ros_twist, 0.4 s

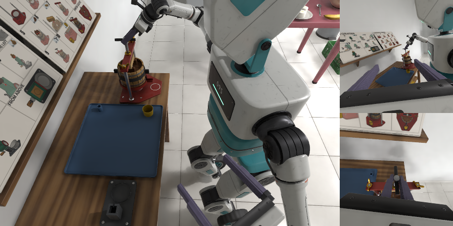R 426 -498 318, 65 -29 -71, -41 -91 0, 21. L 291 280 416, 35 -93 -7, -94 -35 -3, 128. Base. Camera 410 475 918, -12 -62 -78, -98 22 -2

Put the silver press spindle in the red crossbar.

right_twist: {linear: {x: 0.000, y: -0.001, z: -0.043}, angular: {x: 0.00, y: 0.00, z: 0.00}}
right_gripper: {position: 0.000}
left_twist: {linear: {x: 0.000, y: 0.000, z: 0.000}, angular: {x: 0.00, y: 0.00, z: 0.00}}
left_gripper: {position: 0.128}
cmd_vel: {linear: {x: 0.000, y: 0.000}, angular: {z: 0.000}}
